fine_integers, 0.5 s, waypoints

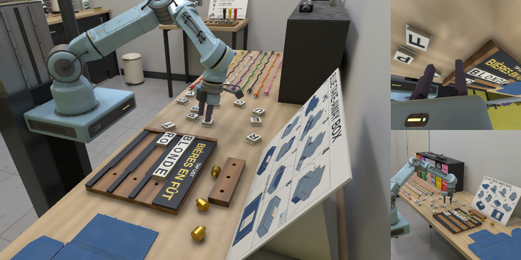R 589 12 64, -13 -13 -98, 72 -69 0, 42. Base. Camera 868 -736 473, -34 80 -49, 93 38 -4
58864,1195,6437,28152,11975,-2622,4172,0,0,0

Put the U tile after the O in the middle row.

64880,10586,6420,31119,3458,-1478,4172,1,5,0
